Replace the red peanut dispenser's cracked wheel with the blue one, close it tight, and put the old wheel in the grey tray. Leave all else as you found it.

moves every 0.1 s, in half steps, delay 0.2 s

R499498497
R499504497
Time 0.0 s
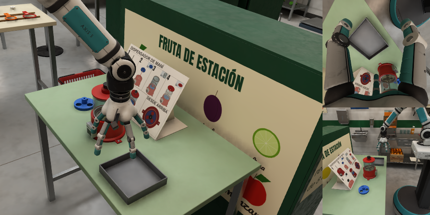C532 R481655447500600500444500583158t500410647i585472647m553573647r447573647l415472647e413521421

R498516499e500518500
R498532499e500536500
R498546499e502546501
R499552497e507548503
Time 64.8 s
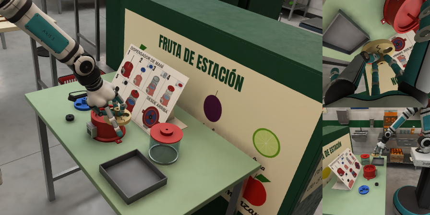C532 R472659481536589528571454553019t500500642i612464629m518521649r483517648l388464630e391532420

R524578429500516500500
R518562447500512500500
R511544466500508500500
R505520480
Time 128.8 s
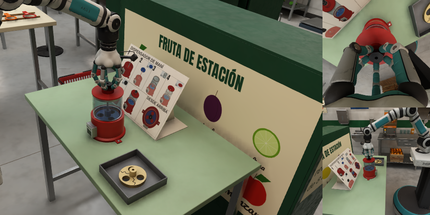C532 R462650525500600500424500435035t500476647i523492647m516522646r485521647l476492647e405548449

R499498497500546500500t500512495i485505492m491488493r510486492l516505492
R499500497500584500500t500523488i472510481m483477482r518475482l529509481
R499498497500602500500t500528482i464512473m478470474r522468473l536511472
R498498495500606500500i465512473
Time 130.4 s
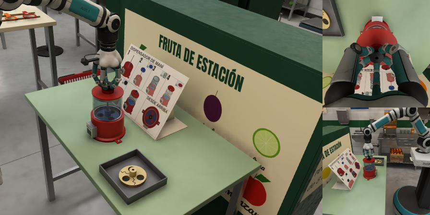C532 R461651525500600499533501594030t500478646i521493646m514520646r488519646l480493646e405548449

R503496499502606501500
R503496499501606498500m481469475
R503496499501606498500
R503496499500606500500
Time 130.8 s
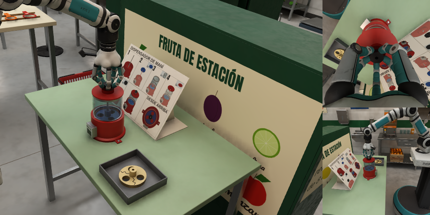C532 R461651525500600500590500543030t500478646i521493646m514520645r487519646l480493646e405548449

R503496499500608500500
R503496499501608498500
R503496497501606498500
R503496497500606500500
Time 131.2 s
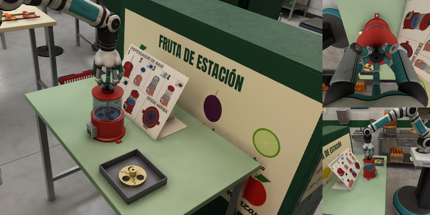C532 R461651525500600499594500465030t500478646i521493646m514520645r487519646l480493646e405548450

R503496497500606500500
R502496496501606498500
R502496496501606498500
R502496496500606500500
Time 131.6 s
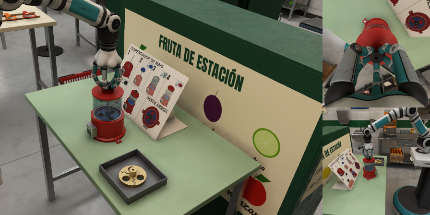C532 R461651525499600500541500409030t500478646i521493646m514520645r487519646l480493646e405548450

R502496496500606500500i465512473m482469475r519468474l533513475
R503496495500580500500
R501496494500536500500
hold
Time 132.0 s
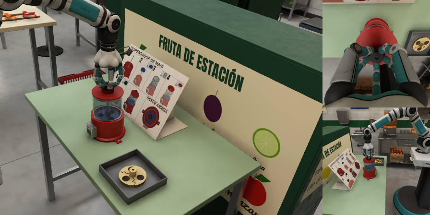C532 R461651525500600500466500406030t500478646i521493646m514520645r487519646l480493646e405548450

R500496496
Rt500525484i466512474m482471476r519470475l532513476
Rt500513494i482506490m491484491r509484491l517507491
Rt500499500i499500500m500499500r500499500l501500500
Ri501500500m501500500r499500500l499500500
hold
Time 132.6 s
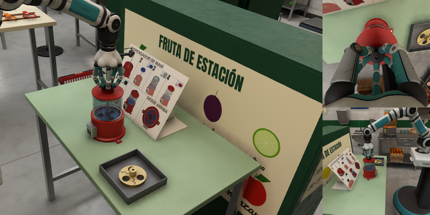C532 R461651525500600500458500409031t500477646i522493646m514520646r487520646l479493646e405548449

R502498496500498500500t500500499i500500499m500500499r500500499
Rt500500499i501500499m500501499r500501499l500500499
R500498496500470500500t500496499i505499499m503504499r498504499l495499499
R499498497500428500500t500493500i506498500m504506500r496505500l493498499
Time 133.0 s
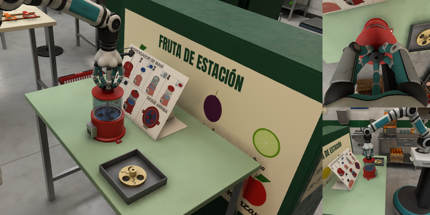C532 R461650525499600500459500409035t500475646i523492646m515522646r485521647l477492647e405548449

R499498497500404500500m504504501l492499499
R499498497500396500500t500497501i503499501m502502501r498502501l496499500
R499498497500394500500m500499501l499500501
R499498497500394500500
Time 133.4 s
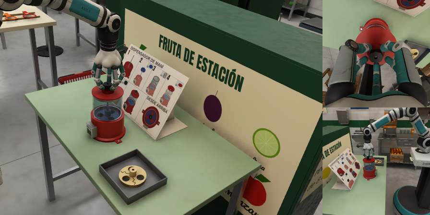C532 R462650525500600499511500401048t500468646i529490646m519526646r482526646l470490646e405548450

R499498497502394501500
R499498497502396501500
R499498497500396500500
R499498497500394500500
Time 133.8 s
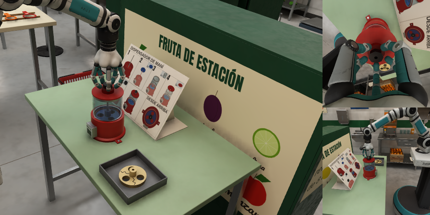C532 R461651525500600500579500439047t500468647i529490646m519526647r481526647l470490647e405548450

R499498497500394500500
R500496496500396500500
R499496497500394500500
R499498497500394500500
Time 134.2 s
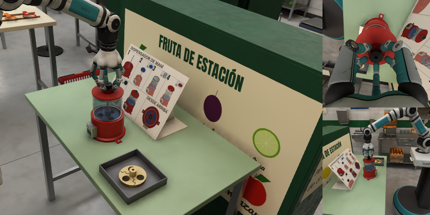C532 R461651525500600499599500512047t500468647i529490646m519525647r482526647l470490647e405548450

R499498497500394500500
R499498497500396500500
R501498498502396501500
R499498497500394500500
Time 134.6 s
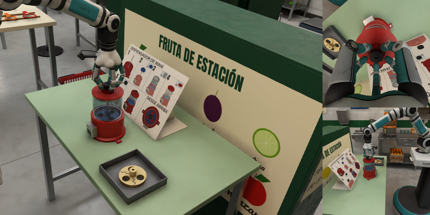C532 R461651525501600500561500579047t500468647i529490646m519525647r482526647l470490647e405548449

R500498496500394500500
R499496497500394500500
R499498497500396500500
R499498497500396500500
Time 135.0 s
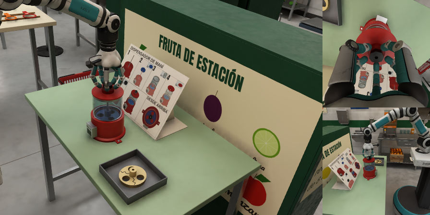C532 R461651525500600500486500599047t500468647i529490646m519525647r482526647l470490647e405548449

R499498497500394500500
R499498497500394500500
R499498497500394500500
R499498497500414500500
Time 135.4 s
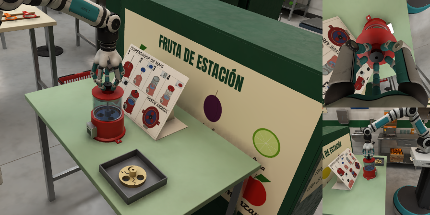C532 R461651525500600500420500560047t500468647i529490646m519525647r482526647l470490647e405548449

R499498497500456500500
hold
hold
Rt500502500i499500500m499499500r501498500l501501500
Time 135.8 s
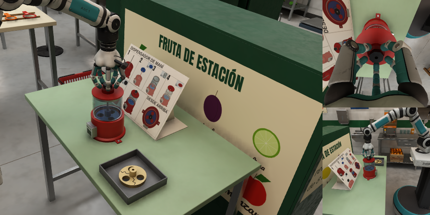C532 R461651525500600500401500515047t500468647i529490646m519525647r482526647l470490647e405548450

Rt500505500i496502500m497496500r503496500l505502500
R502496496502502501500t500505500r503495500
Rt500505500i496502500m497496500r503495500l505501500
R499498497500502500500t500505500i495501500m497496500r503495500l505501500
Rt500505500i495501500m497496500r503495500l505501500
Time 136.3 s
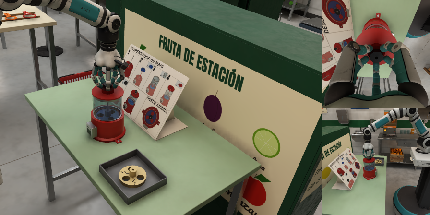C532 R462650525499600500401499516038t500473647i526492647m516522647r484522647l474492647e405548449

R499498497t500505500i498500500m499500500r501500500l501500500
R499498497501508498500t500506497i492503496m494493496r506493496l508503496
R499500497500544500500t500516491i477507487m485481487r515480486l523508487
R499498497500582500500t500525483i466511475m478471475r521470474l534511475
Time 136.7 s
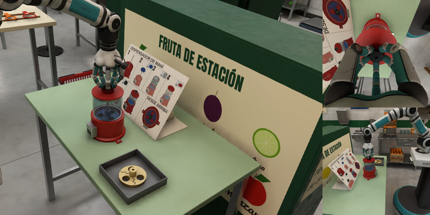C532 R461650525500600500402500517033t500477648i524492647m515520647r485520648l476492647e405548449

R499498497500600500500t500527482i464512473m477470473r522468472l536512473
R499496497500602500500t500526483r522469472
R499496497500604500500i465511474m476471473l534512474
R499496497501604498500
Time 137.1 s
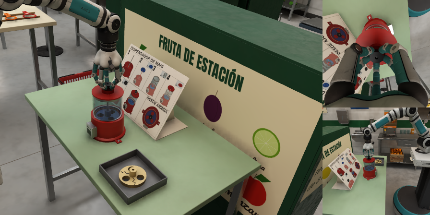C532 R461651525500600500428500570029t500479646i522493646m515518646r487518646l479492646e405548449

R499496497501602498500r521469473
R499496497500602500500
R500496500500604500500
R500496500500604500500
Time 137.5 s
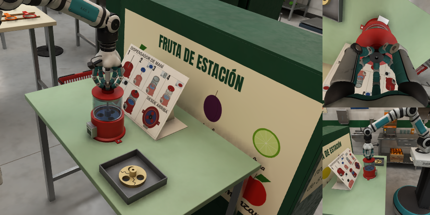C532 R461651525500600500497500600029t500479646i522493646m515518646r487519646l479492646e405548449

R501496498500602500500
R501496498501602498500m475472474l533514475
R501496498501604498500
R501496498500604500500
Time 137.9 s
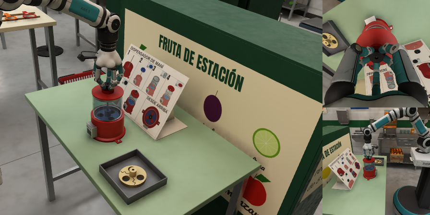C532 R461651525500600499567501574029t500479646i522493646m515518646r487518646l479492646e405548450

R503496499500602500500
R503496499501602498500
R503496499501604498500
R503496499500604500500
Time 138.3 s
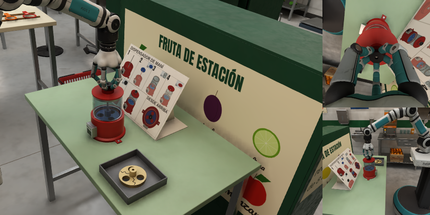C532 R461651525500600499600500506029t500479646i522493646m515518646r487519646l479493646e405548450

R503496497500604500500
R503496497501604498500i466513474m473473473r519467473l534511475
R503496497501604498500
R503496497501606498500i467515474m470475473r516466473l534507475
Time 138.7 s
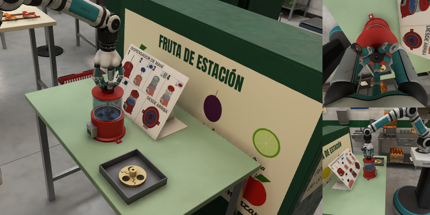C532 R461651525500600499576500435029t500479646i521491646m517517646r490520646l479495646e405548450

R503496497500602500500i467517474m469476473r515465473l534505476
R503496497500568500500t501526483i468519475m467478473r513464473l535502476
R504496495t501526483i469520475m465479473r512463473l535500476
Rt501526483i471521476r510461473l536496476
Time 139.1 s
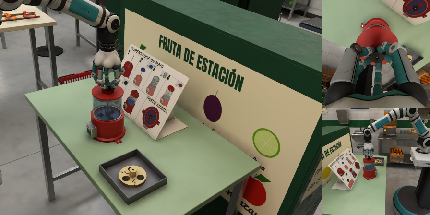C532 R461651525499600500515500401030t500478646i520489645m521514646r493522646l479499645e405548450

Rt501526482i473523476m465482474l538495474
R500496496500508500500t501526482i474524476m464482474r509461472l539494473
R500496496500532500500t501526482i475525476m464483474r509460472l539493473
R500496496501554498500t501526483i475526477m463483474r508460472
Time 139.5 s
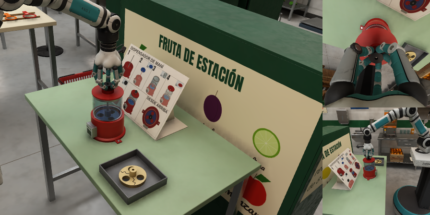C532 R461651525499600500510500400029t500478646i517488645m519513645r492522646l478497646e405548450

R498494495501542498500t501525484i477527478m463485474r507459472l539496474
R498494495t501525484m462486474r507458471l539496473
Rt501525484i478528479r506457471l540495473
Rt501525484i479529479m461487474r505457471l540494473
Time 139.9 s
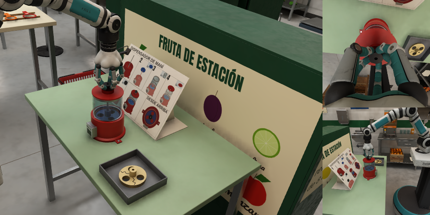C532 R462651525500600500486500401028t500479645i517488644m519512645r493522646l477496646e406548450

Rt501520489i482522484m468488481r506464478l534498479
Rt500507497i493506496m489495495r504489495l512500495
Rt500499500i500499500m501500500r501500500l500501500
R497496497500504500500m500501500r499500500l500499500
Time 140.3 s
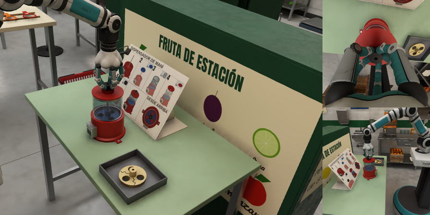C532 R462651525500600500486500401029t500479646i517489644m519512645r492522646l477495646e406548450

Rt500500499i500501499r498500500l500499500
R500498496500500500500t500500499i500501499m498502499l500499499
R498494495t500498499i502501499m499503499r497501499l498499499
R497474497t500493499i508501500m501509500r493504499l494496499
R497450497t500488500i514500501m504513501r490506500l491494500
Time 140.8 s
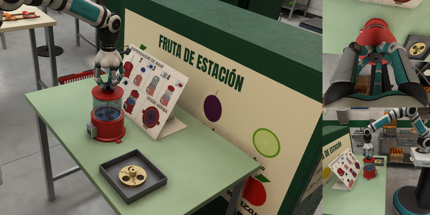C532 R462651525499600500485500401034t500476646i519486645m521513645r492525646l475495647e406548450

R495436491503498497500t500487501i517500502m503515502r489507501l490494501
R489434482507494494500t500488501i515499501m504513501r490507501l490495501
R474440461511484490500t500490501i512498501m504511501r491508501l490496501
R459448446516472483500t500490500i511498500m505510500r492509500l489496500
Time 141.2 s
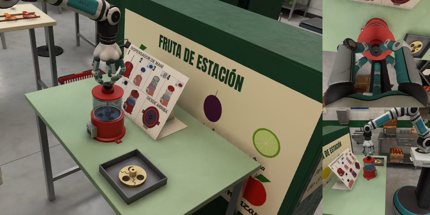C532 R461642524500600501485501401054t500464646i532487646m523526646r482529646l467490646e403545447

R449456433521464479500t500490500i511497500m506510500r492509500l489496500
R447464429521462474500t500489500i511497500m506510500r493509500l489496500
R448470430519464473500t500489500i511497500m507510500r493509500l489496500
R451472434516466474500t500489500i511496500m507510500r493509500l489496500
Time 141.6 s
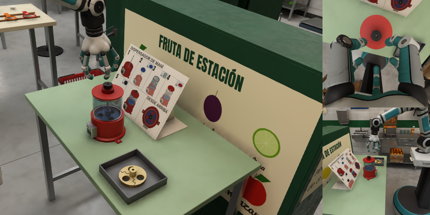C532 R454631515510598514505513401081t500451646i546485646m528539647r472539647l454485647e390534429

R460478444513472477500t500489500i511496500m507509500r493509500l489496500
R472484461509480484500t500489500i511496500m507509500r493510500l489497500
R485492480503490493500t500489500i511497500m507509500r493510500l489497500
R495496491501496498500t500489500i511497500m507509500r493509500l489497500
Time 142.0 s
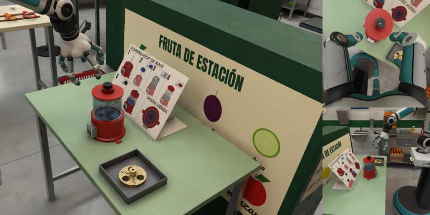C532 R444625501524592531532522408109t500437646i559481647m537551647r464550647l441480647e373530406

Rt500489500i511497500m507509500r493509500l489496500
Rt500489500i511496500m506509500r493509500l489496500
Rt500492501i510496500m506509500r494509500l489496500
Rt500494501i509497500m505508500r495508500l491497500
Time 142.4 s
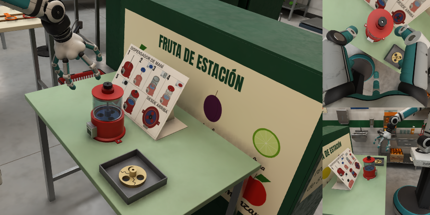C532 R442624499525591534538523410138t500422647i573476647m545562647r455562647l427476647e369530402

Rt500495500
Rl498500500
hold
Rr500499500
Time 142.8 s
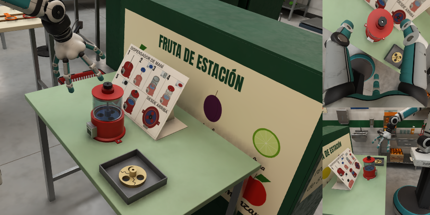C532 R442624499525591534538523410158t500412647i586472647m553573647r447573647l414472647e370530402

hold
hold
hold
hold
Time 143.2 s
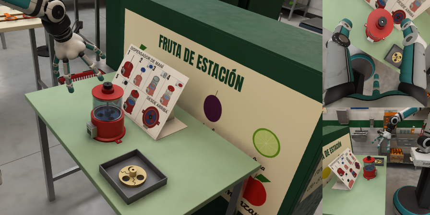C532 R442624499525591534538523410158t500410647i586472647m553573647r447572647l414472647e370530402

hold
hold
hold
hold
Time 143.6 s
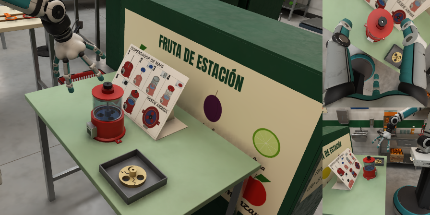C532 R442624499525591534538523410158t500410647i586472647m553573647r447572647l414472647e370530402

done
